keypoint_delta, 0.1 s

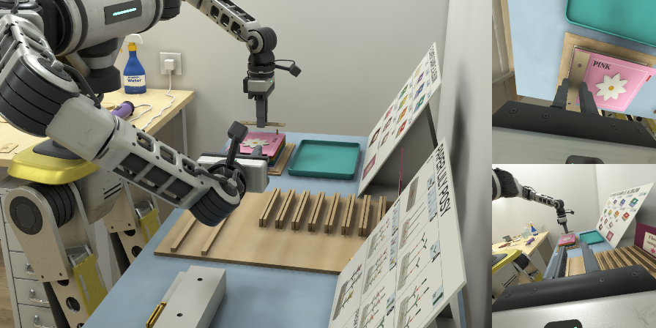R -4 400 1081, 23 0 97, 97 0 -23, 28. L 34 518 1627, 0 100 0, -23 0 -97, 21. Base. Camera 585, -1 36 93, 100 1 0

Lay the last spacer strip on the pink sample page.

R500500500 L501504501503500521493500480 B500500500
